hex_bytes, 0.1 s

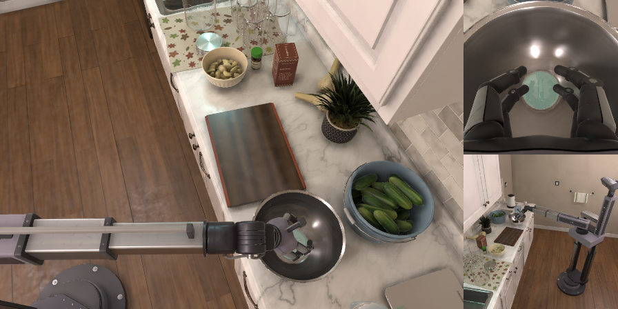R 186 936 276, 60 76 24, 37 0 -93, 43, tips 18 -30 147, 18 30 146, -18 30 146, -18 -30 146. Camera 1939, -1 86 50, 100 1 0

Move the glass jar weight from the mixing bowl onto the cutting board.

7AB7FF862800800800A85800800800800800800800800800800800800
